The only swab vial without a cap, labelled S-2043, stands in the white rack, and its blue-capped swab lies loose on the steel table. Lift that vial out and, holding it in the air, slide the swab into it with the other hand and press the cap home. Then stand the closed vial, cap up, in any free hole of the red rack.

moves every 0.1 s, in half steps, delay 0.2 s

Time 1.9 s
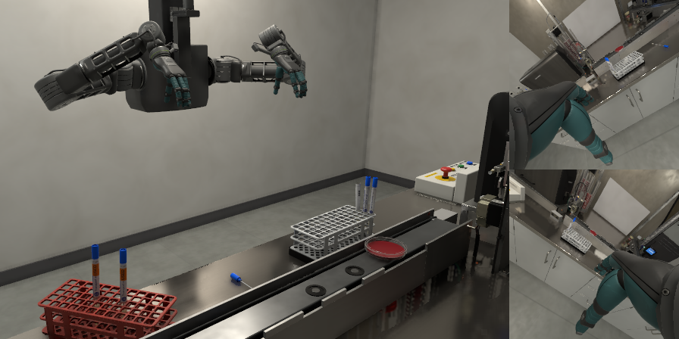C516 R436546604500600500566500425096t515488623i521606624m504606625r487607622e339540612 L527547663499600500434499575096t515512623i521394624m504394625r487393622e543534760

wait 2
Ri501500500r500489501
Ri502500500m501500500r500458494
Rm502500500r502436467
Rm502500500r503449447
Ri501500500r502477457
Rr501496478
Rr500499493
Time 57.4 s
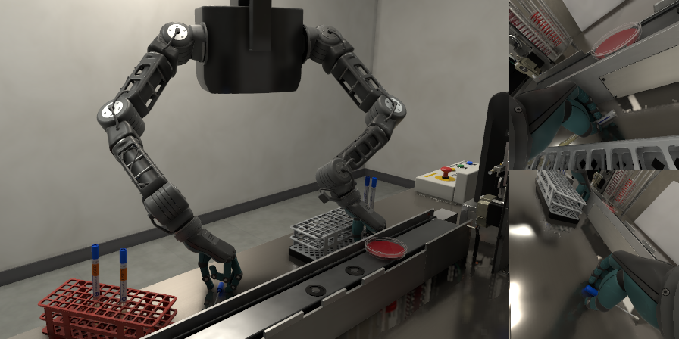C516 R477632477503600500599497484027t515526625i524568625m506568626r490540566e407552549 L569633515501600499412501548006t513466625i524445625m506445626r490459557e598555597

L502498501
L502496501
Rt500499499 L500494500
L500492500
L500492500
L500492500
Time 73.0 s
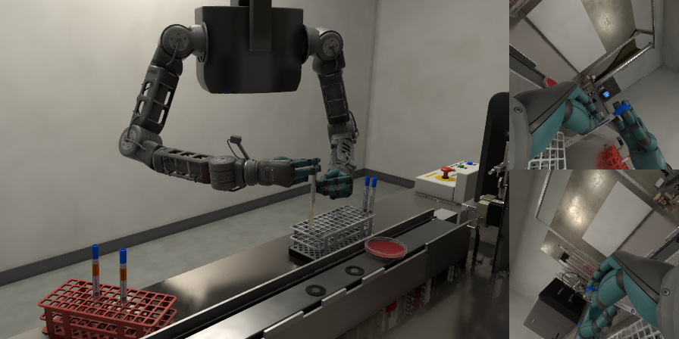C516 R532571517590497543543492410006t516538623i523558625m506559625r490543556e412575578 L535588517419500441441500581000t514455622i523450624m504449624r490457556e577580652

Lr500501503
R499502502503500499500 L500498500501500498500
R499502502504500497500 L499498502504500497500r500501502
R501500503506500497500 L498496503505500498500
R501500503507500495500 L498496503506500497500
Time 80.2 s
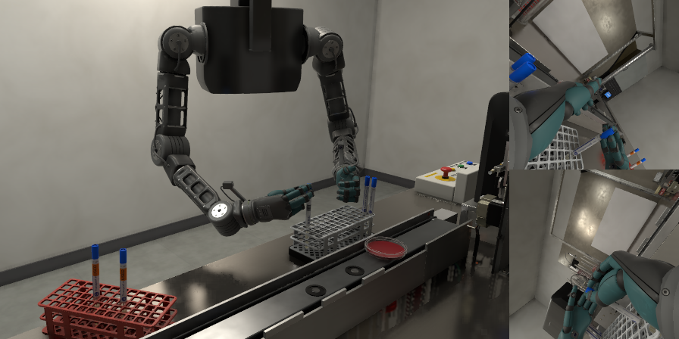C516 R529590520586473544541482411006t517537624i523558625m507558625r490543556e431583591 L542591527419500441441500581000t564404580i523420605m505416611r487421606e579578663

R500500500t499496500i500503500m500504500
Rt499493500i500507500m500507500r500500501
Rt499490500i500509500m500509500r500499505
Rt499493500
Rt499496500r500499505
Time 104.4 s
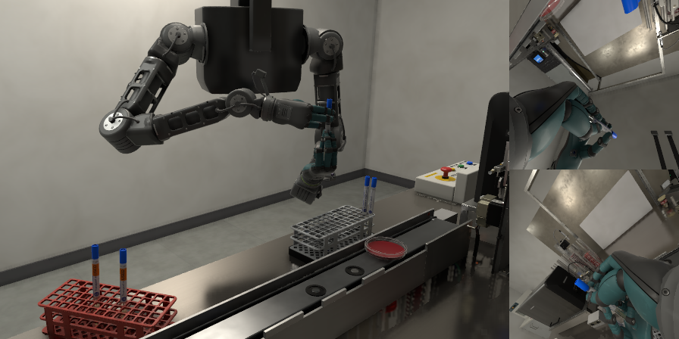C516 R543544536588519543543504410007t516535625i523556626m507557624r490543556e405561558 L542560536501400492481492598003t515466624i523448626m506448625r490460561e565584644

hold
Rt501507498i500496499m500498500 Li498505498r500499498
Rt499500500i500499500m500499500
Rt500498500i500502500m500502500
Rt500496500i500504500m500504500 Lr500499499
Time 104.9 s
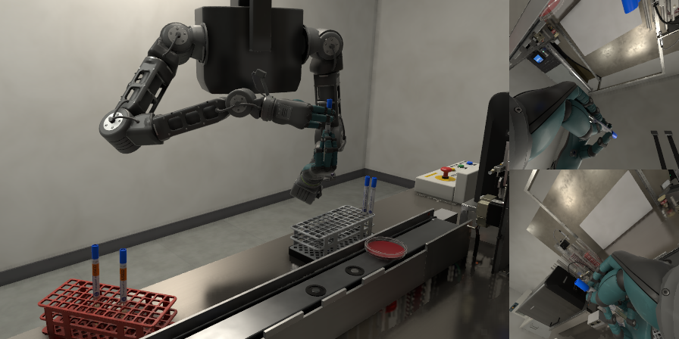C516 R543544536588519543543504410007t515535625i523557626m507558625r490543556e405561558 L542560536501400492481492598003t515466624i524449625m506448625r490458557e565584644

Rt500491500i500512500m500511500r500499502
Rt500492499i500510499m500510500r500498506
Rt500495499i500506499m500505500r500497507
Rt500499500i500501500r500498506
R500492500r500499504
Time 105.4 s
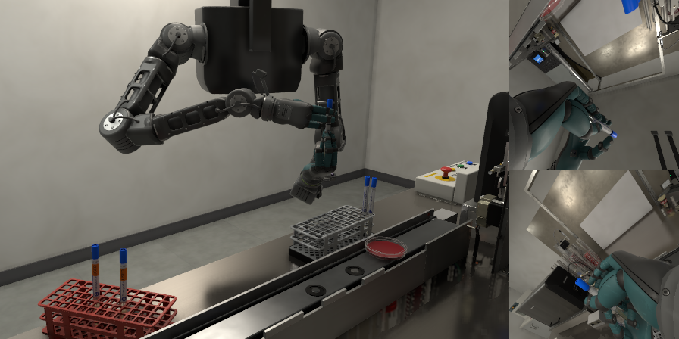C516 R543544536588519543544504410027t515526625i523567625m507568625r490541560e405561558 L542560536501400492481492598003t515466624i523448625m506448625r490457556e565584644

R500478500t500501500
R500462500r500500502
R500454500
R500454500
R500462500
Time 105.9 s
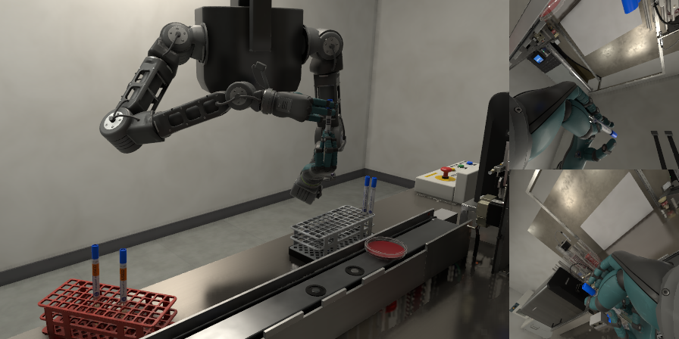C516 R543539536588519543543503410026t515526624i523567626m507567625r490540566e406560557 L542560536501400492481492598003t515466624i523448625m506448625r490457556e565584644

R500476500
R500488500
hold
hold
hold
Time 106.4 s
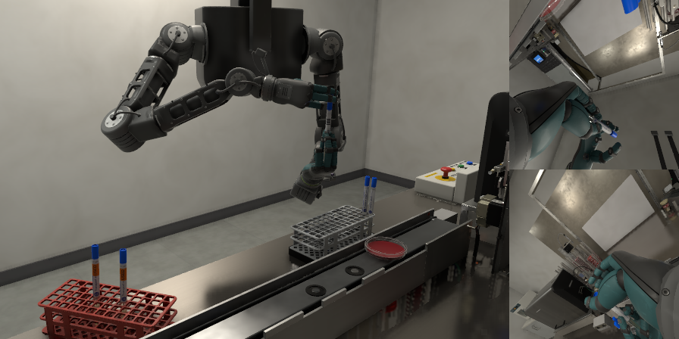C516 R543532536588520543543504410026t515526624i523567626m507567625r490540566e407559554 L542560536501400492481492598003t515466624i523448625m506448625r490457556e565584644

R507500492
R513500482
R514500478
R511502481
R506504490e502492492
R502508497
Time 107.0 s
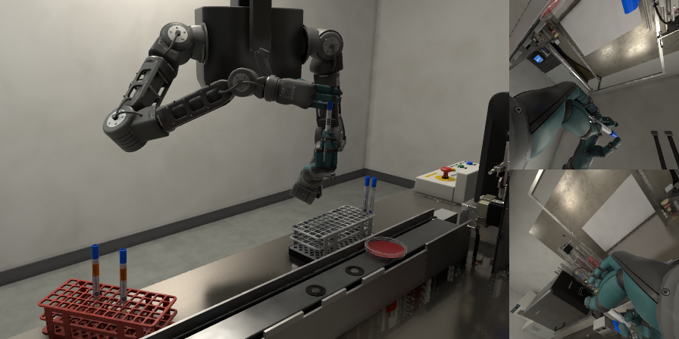C516 R545532533588519543544504410026t515526624i523567626m507567625r490540566e410558553 L542560536501400492481492598003t515466624i523448625m506448625r490457556e565584644

R500512500
R500514500
R500516500
R500518500
R500518500t497500500
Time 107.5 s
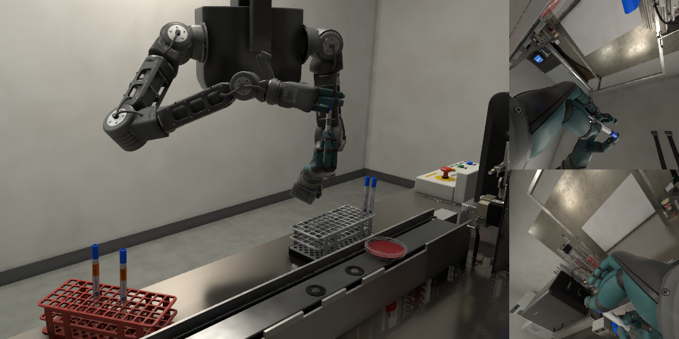C516 R545534532588519543544503410026t517526624i523567626m507567625r490540566e409558553 L542560536501400492481492598003t515466624i523448625m506448625r490457556e565584644

R500518500
Rt493499500
Rt491499500
Rt489499500
Rt488499500
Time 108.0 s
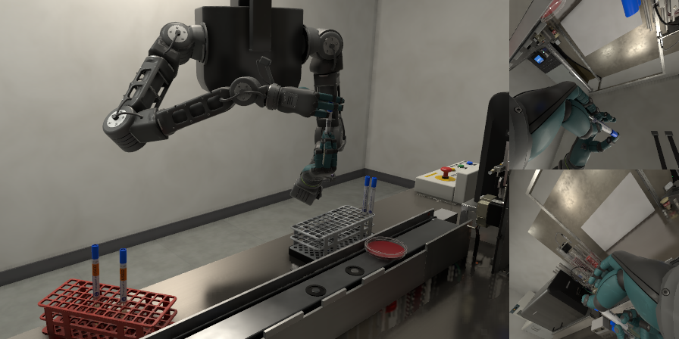C516 R545536532588519543544504410025t521527624i523567626m507567625r490540566e409558553 L542561536501400492481491598002t515466624i523448625m506448625r490457556e565584644

R500510500t487499500
Rt486499500
Rt485499499
R498514499t485499499
R497518498t484499498
R496522500t484499498
R497524501t483499498
Rt482499498
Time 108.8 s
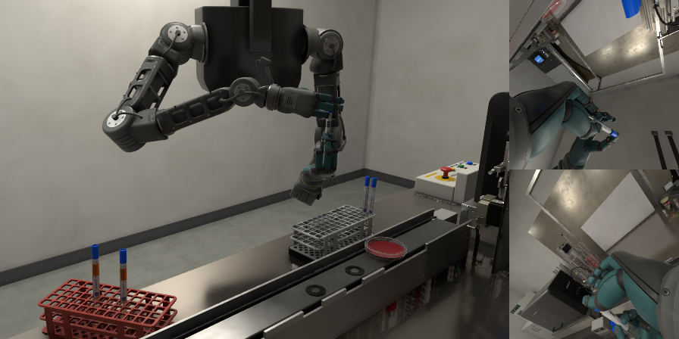C516 R545537532588518543544504410026t519527625i523567626m507567625r490540566e409558554 L542561536501400492481492598002t515465624i523449625m506448624r490457556e565584644

Rt481498499
Rt480498498
Rt479497498
R500518500t479497498 Lt500486495i499505498m500504498
R498522499t478497498
R497526501
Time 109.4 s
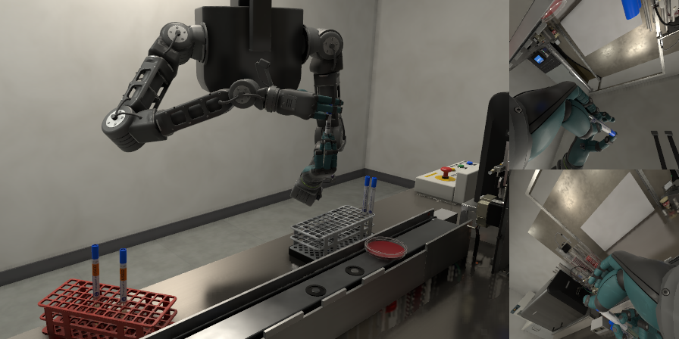C516 R545538532588518543544504410025t518527624i523567626m507567625r490540566e408559554 L542561536501400492481492598002t515466624i523449625m506449624r490457556e565584644

R497530501t477497497 Lt502487496i498506498
R497530501t476497497
Rt475497497
Rt474497497
Rt473497497
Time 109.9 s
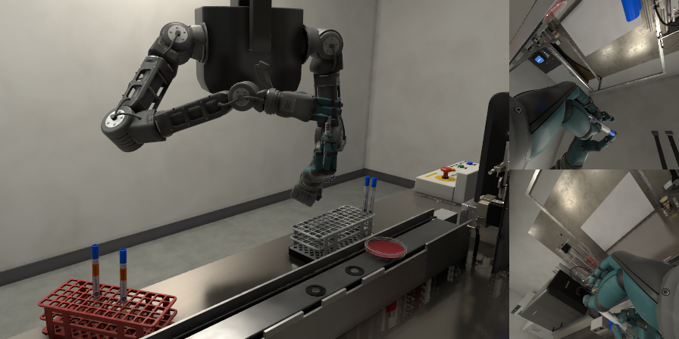C516 R545539531588518544544504410025t519527624i523567626m507567625r490540566e407559554 L542562536501400492481492598002t515466624i524449625m506448624r490457556e565584644

hold
Rt472496497
Rt472496496
hold
R502516501
R503508502
R503498502
R503492502t475496497
R501488503t478496497
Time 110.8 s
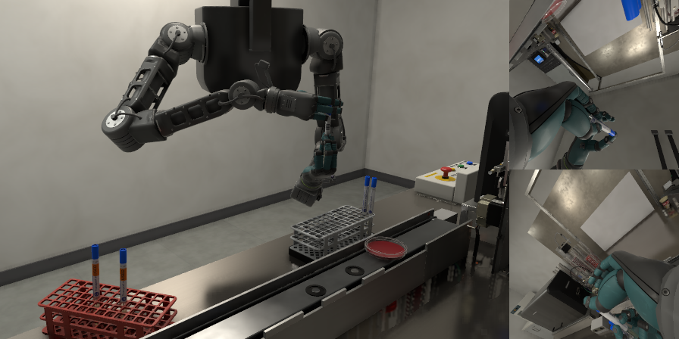C516 R545538532588518543544504410026t516526624i523567626m507567625r490540566e408559554 L542561536501400492481492598002t515466624i524449625m506448624r490457556e565584644

R498486503498500499500t482496498
R490492513501500489500t485496498
R483504522504500481500t488497498
R482520524504500481500t491496499
R487534518502500488500t493495499
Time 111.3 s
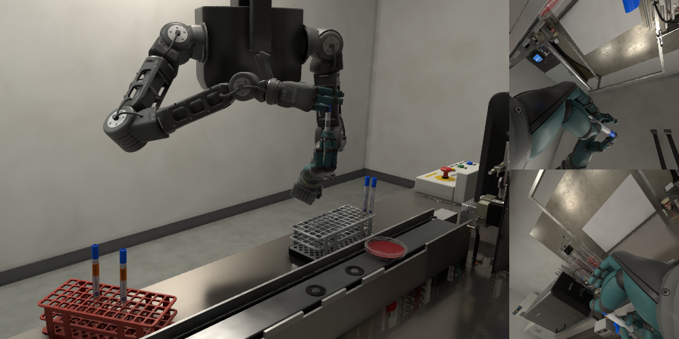C516 R545532533589515543543503410025t504527623i523567626m507567625r490540566e409559554 L542560536501400493481493598003t514466624i523450625m506448624r490457556e565584644

R495530509500500491500t512500502
R499528502t517503502
R500518500t516503502
hold
Rt504501500
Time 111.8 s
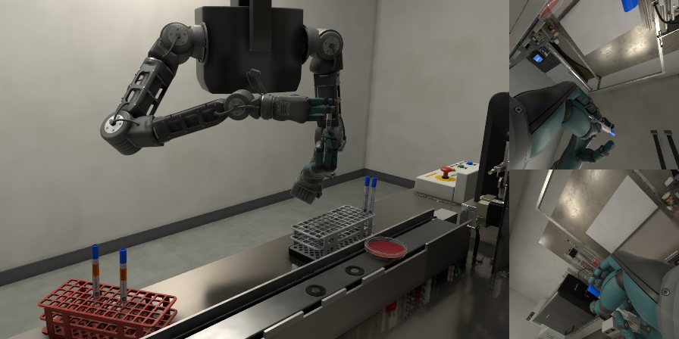C516 R542539536590505543543500410028t509525624i523567626m507567625r490540566e404563561 L542560536501400492481492598003t515466624i524449625m506448624r490457556e565584644

hold
hold
R504498497
R506498497t500505500i500494500m500496501
hold
R503500499t500505500i500494500m500495500
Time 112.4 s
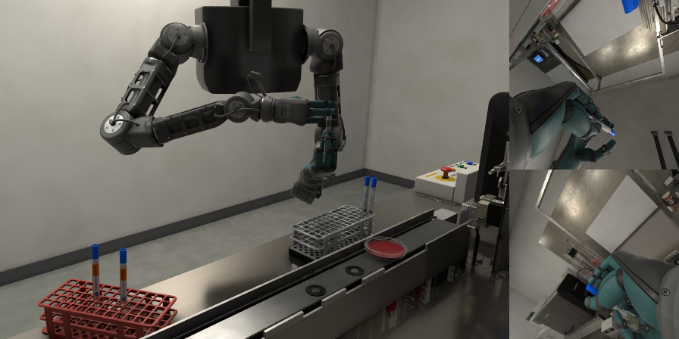C516 R543539536590505543544500410026t515526624i523567626m507567625r490540566e405563561 L542560536501400492481492598003t515466624i524449625m506448624r490457556e565584644

Rt500504500i500494500m500494500
Rt500504500i500494500m500494500
Rt500504500i500493500m500495500
Rt500505500i500499499m500494500
Rt500502499i500496499m499498499
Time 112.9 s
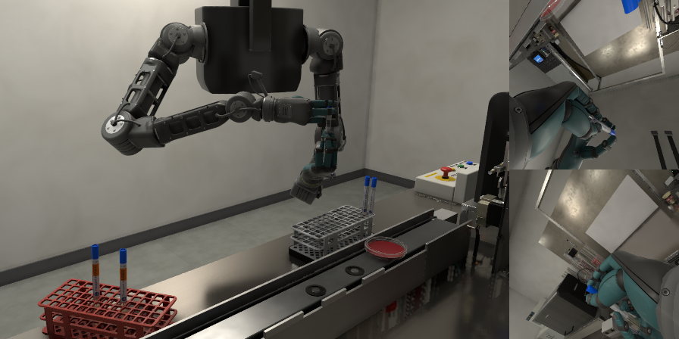C516 R543539536590505543544500410011t515533624i524559626m507560626r490540566e405563561 L542560536501400492481492598003t515466624i524449625m506448624r490457556e565584644

Rt501507498i499495498m499497498r500500499
Rt501511496i499492498m499495497r500500497
Rt501513496i498492497m500494497
Rt501513496i498491497m500494497r500500497
Rr500500497
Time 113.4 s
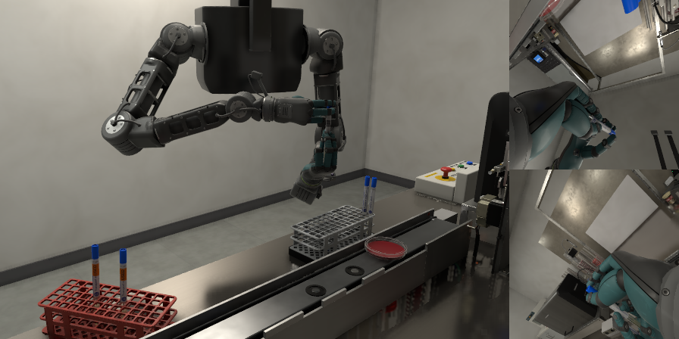C516 R543539536590505544544500410008t515535624i524557626m506557625r490540564e405563561 L542560536501400492481492598003t515466624i524449625m506448624r490457556e565584644

hold
Rr500500497
hold
R500498500r500501497
Lm499506497
R500496500
Rr500501498
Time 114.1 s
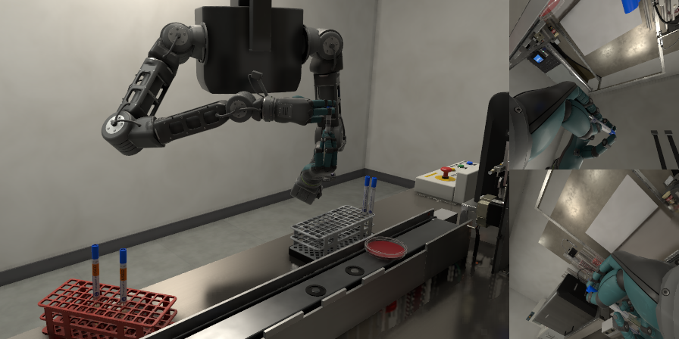C516 R543539536590505544544500410007t515535624i524556626m507557625r490541558e406563561 L542560536501400492481492598002t515466624i524449625m506448624r490457556e565584644

hold
hold
R500502500r500502499
Rt501510497i499494498m500496499r500501500
R499504502t500503499i500498499m500499499
Rt500499500i500501500m500501500r500499501
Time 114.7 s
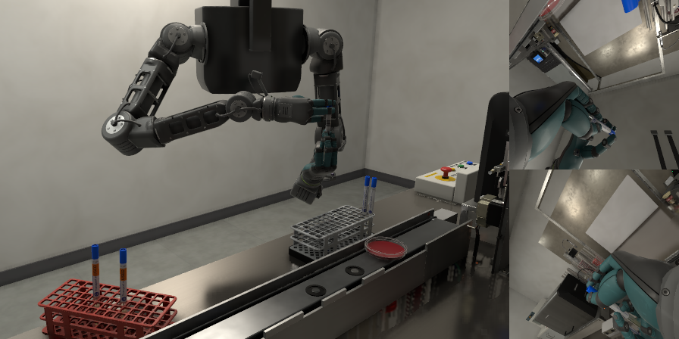C516 R543539536590505543544500410007t515534624i524556626m507557625r490543556e406563561 L542560536501400492481492598002t515466624i523449625m505449624r490457556e565584644

Rt500497500i500503500m500503500r500499500
R500500500t500495500i500505500m500505500
Rt500493500i500509499m500507500r500498504
Rt500497500i499506499m500505500r500499505 Lt500486496m500504498
Rr500499505
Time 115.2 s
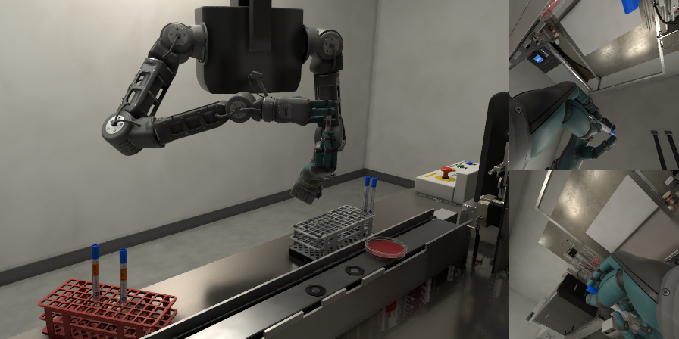C516 R543539536590505544544500410016t515531624i524561626m507561625r490542556e405563561 L542560536501400492481492598002t515466624i523449625m505449624r490457556e565584644

Ri499500500r500500506
R497500498i500499500
R495500497r500500504
hold
hold
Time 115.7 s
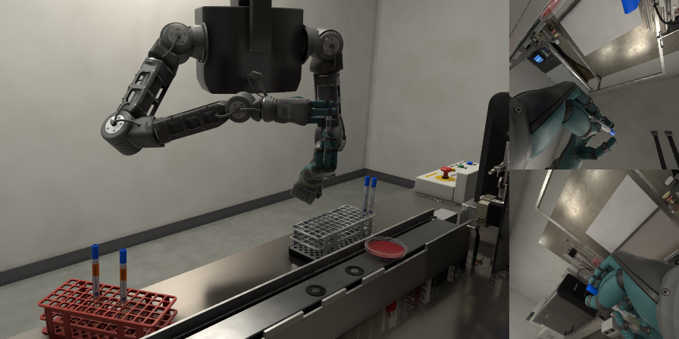C516 R543539536590505544544500410022t515529624i523565625m507565625r490540565e405563561 L542560536501400492481492598002t515465624i524448625m505448624r490457556e565584644

L500500500
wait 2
R499500497
R500498496t500505500i500496500m500495500
hold
Rt500505500i500496500m500495500
Rt500505500i500495500m500494500
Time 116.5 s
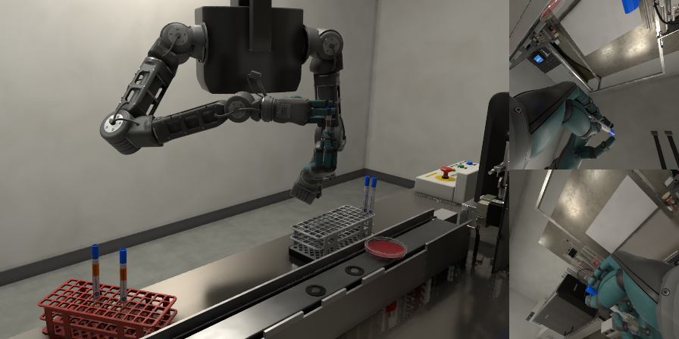C516 R542539535590505544544500410017t515531624i523563625m507563625r490540566e405562561 L542560536501400492481492598002t515465624i524448625m505448624r490457556e565584644

Rt500505500m500495500 Lt501488496m500506497
Rt500500499i500495500m499497500
Rt501505498i500499499m499498498
Rt501510496i499497498m499496497r500500498
Rt502515496i499496498m500495497r500500497
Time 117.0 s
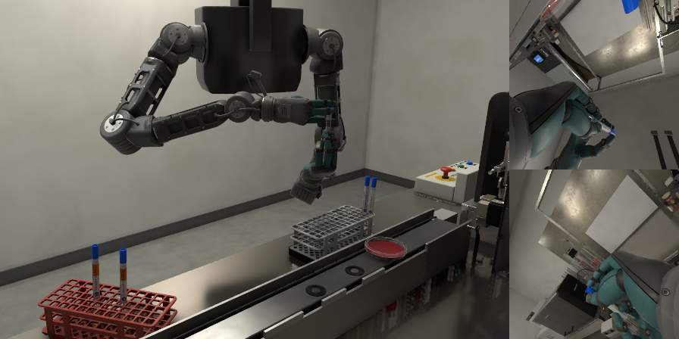C516 R542539535590505544544500410010t515533625i524558626m506558626r490540566e405562560 L542560536501400492481492598002t515465624i524448625m506448624r490457556e565584644

Rt501513496
Rr500500497
Ri499494498r500500497
hold
Rr500500497
hold
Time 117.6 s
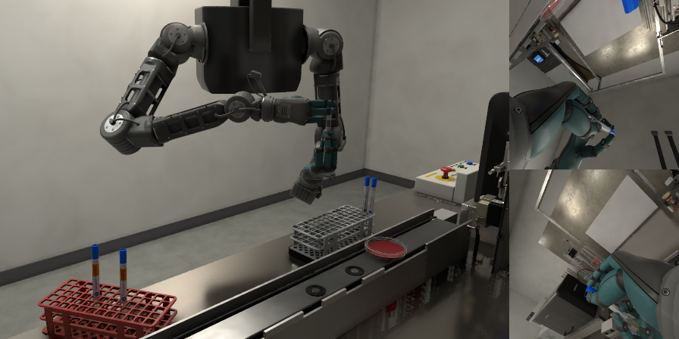C516 R542539535590505544544500410008t515535624i524559625m507558625r490541561e405562560 L542560536501400492481492598002t515465624i524448625m506448624r490457556e565584644

Lt500490497i499505498m500504498
Rr500501498 Lt500497499i500502499m500501499
Lt500501500i500499500m500499500
Lt500503500i500497500m500497500
Rr500501498 Lt500505500i500495500m500495500
Lt500514499i501482500m500483500r500502504
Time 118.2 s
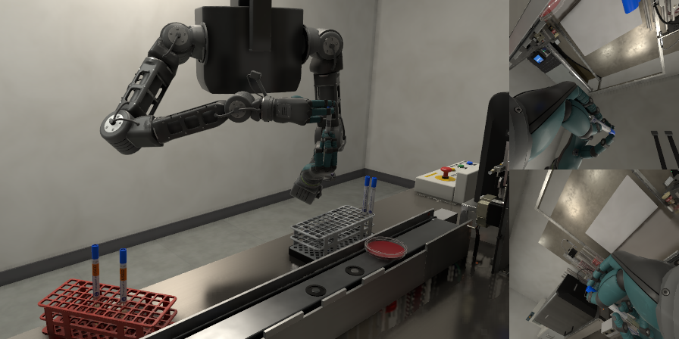C516 R542539535590505544544500410008t515535624i524559625m507558625r490541558e405562560 L542560536501400492481492598004t514466624i524448625m506447624r490457556e565584644

Lt500509500i499482499m500481500r500503506
Lt501504500i499489500m500489501r500503507
Lr500501506
Lm501502500
Li500501500m501502500
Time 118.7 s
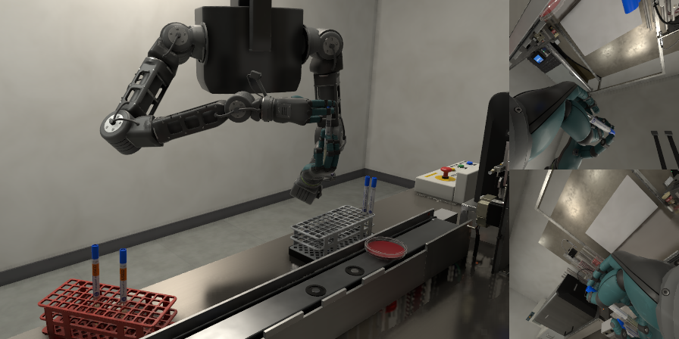C516 R542539535590505544544500410008t515535624i524559625m507558625r490542556e405562560 L542560536501400492481492598033t514477624i524429625m506429625r490460562e565584644

Lr500499501
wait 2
R500490500
R500476500
R501462498e508492486
R503452499
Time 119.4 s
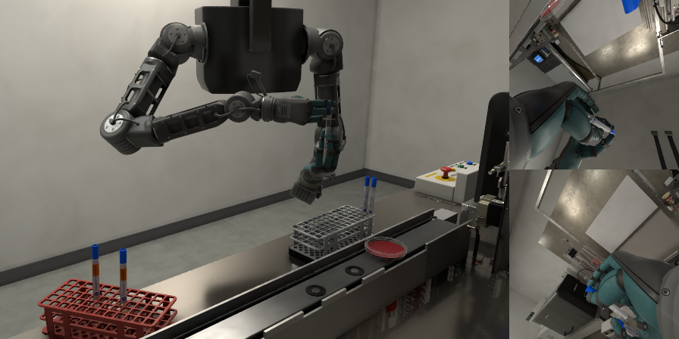C516 R542538535590505544544500410008t515535624i524559625m507558625r490542556e405562560 L542560536501400492481492598030t515476624i523430625m507431625r490459566e565584644

R502436497
R502422497
R502414497
R498418492
R471442474500504500500
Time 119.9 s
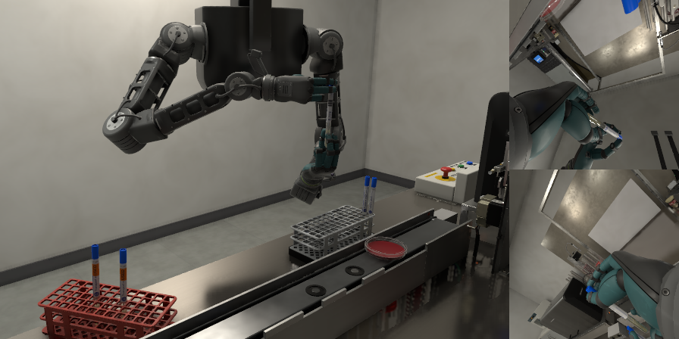C516 R543524535590505544544500410008t515535624i524559625m507558625r490542556e409560555 L542560536501400492481492598030t515476624i523430625m507431625r490459566e565584644

R439468454500508500500e444464494
R418490442500512500500e418460511
R412502439498514499500e411460523
R412512439498516499500
R410518440500518500500t500511497r500501500
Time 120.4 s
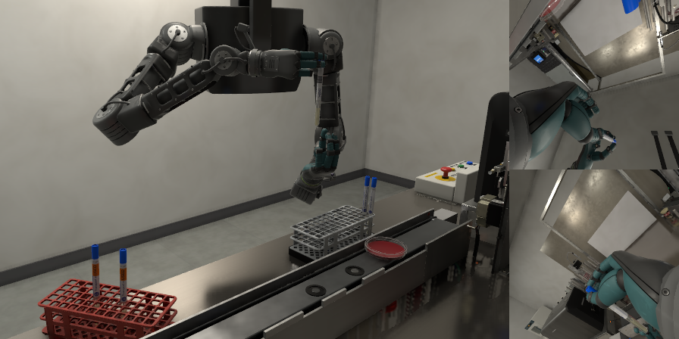C516 R532511526592506539539500408008t515535624i524559625m507558625r490542556e401552552 L542560536501400492481492598030t515476624i523430625m507431625r490459566e565584644

R408522444500520500500
R409526446498520499500
R410526447499522497500
R411526446500522500500
R411528446500520500500
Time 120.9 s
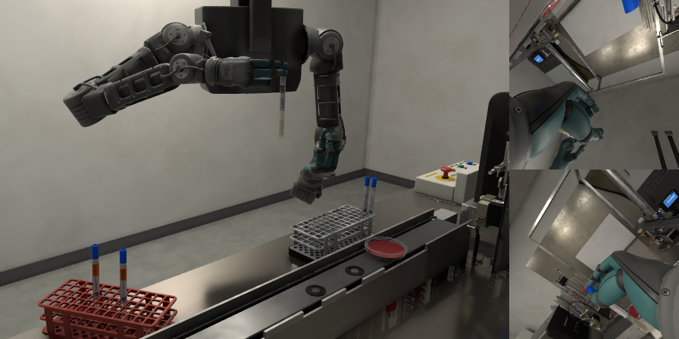C516 R505516508598505520521499402008t514535624i524559625m507558625r490543556e376540566 L542560536501400492481492598030t515476624i523430625m507431625r490459566e565584644

R411526446498520499500
R411526446498522499500
R411528446500522500500
R411528446500522500500
R412526444500522500500
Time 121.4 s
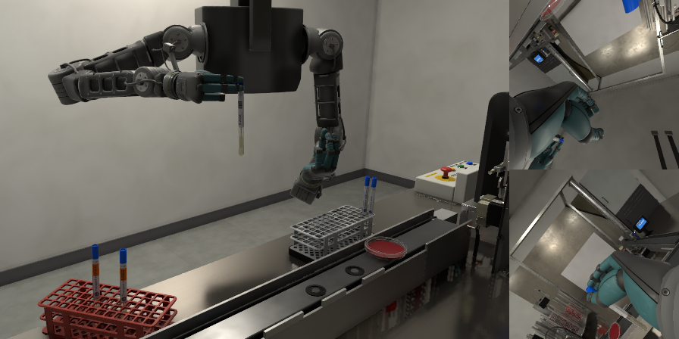C516 R484523494600505503503498400008t514535624i524559625m507558625r490543556e366529575 L542560536501400492481492598030t515476624i523430625m507431625r490459566e565584644

R412528444500520500500
R411526446498520499500
R411526446498522499500
R411528446500522500500
R411528446500522500500
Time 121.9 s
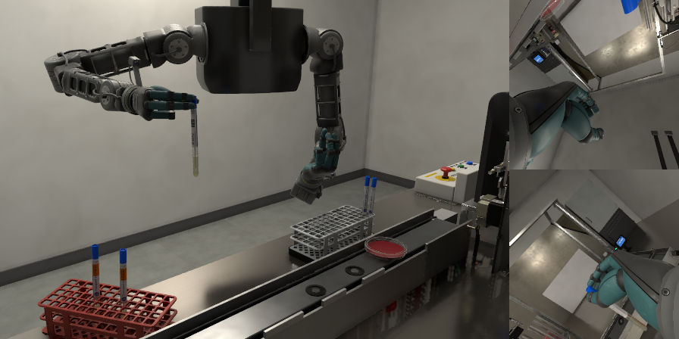C516 R460530478599505484484498401008t514535624i524559625m507558625r490543556e362522581 L542560536501400492481492598030t515476624i523430625m507431625r490459566e565584644

R410524445498522499500
R411526446498522499500
R411526446500522500500
R412526444500522500500
R412526444498522499500
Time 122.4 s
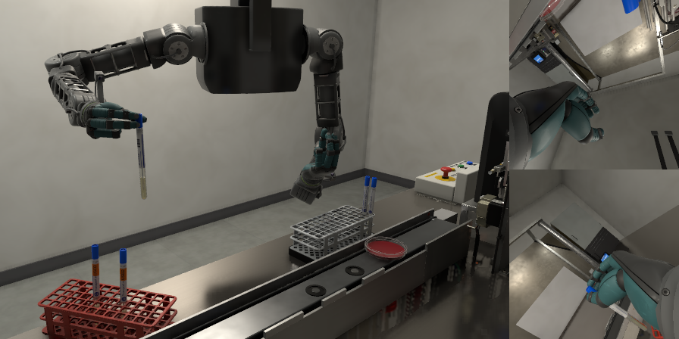C516 R436537463593504464464497407008t514535624i524559625m507558625r490543556e361523583 L542560536501400492481492598030t515476624i523430625m507431625r490459566e565584644

R413530447498522499500
R417536449500522500500
R430548456500518500500
R448562466500514500500
R466572479500510500500
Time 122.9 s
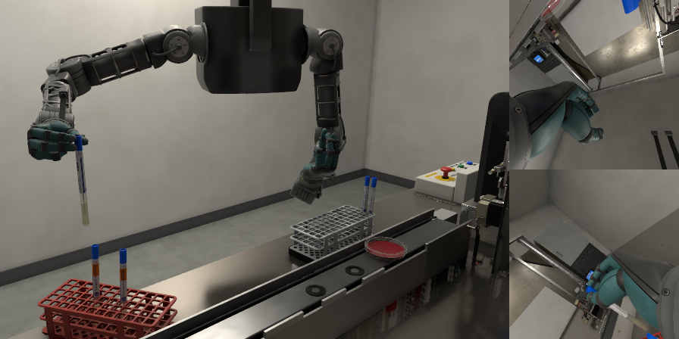C516 R412546448585504447447497415008t514535624i524559625m507558625r490543556e364527579 L542560536501400492481492598030t515476624i523430625m507431625r490459566e565584644

R483578490
R493580496
R497578498t502511496
R498564499
R500548500
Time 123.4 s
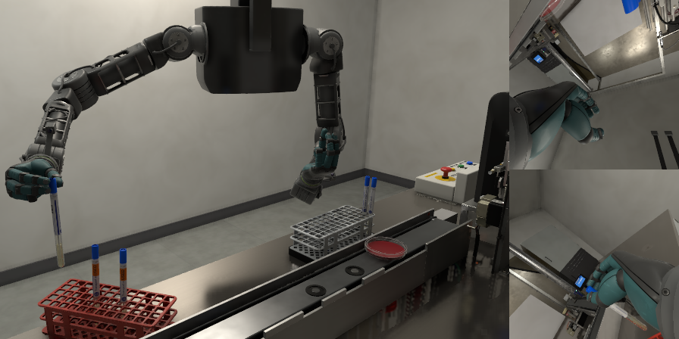C516 R404564443581503441441497419008t514535624i524559625m507558625r490543556e369536574 L542560536502400492481492598030t515476624i523430625m507431625r490459566e565584644

R500526500
hold
hold
hold
R505512503
